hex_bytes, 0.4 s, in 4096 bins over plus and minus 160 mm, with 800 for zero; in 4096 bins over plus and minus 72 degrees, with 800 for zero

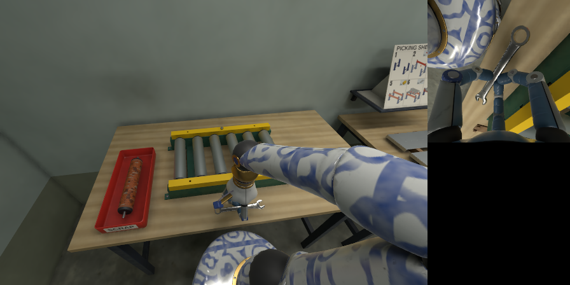R 83 558 266, 1 100 -1, -13 2 99, 6, tips 0 -19 134, 6 3 132, -6 3 132. Base. Camera 619, 0 70 71, 100 0 0

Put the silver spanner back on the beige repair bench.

80180287B800800800FFF800800800800800800800800800800800800
